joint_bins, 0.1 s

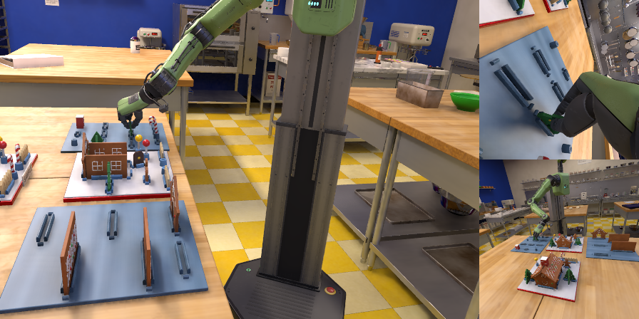R joints -26 50 92 -78 65, 231 -583 47, -46 -29 -84, 53 -85 0, 0, tips 15 37 124, 16 53 126, 6 44 70, -10 40 62. Torso joints 921. Base. Camera 1398 145 471, -90 -25 -36, -30 95 8

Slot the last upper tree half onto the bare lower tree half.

125 132 133 126 128 1 128 128 128 128 128 128 128 128 127 128 128 127 128 128 128 128
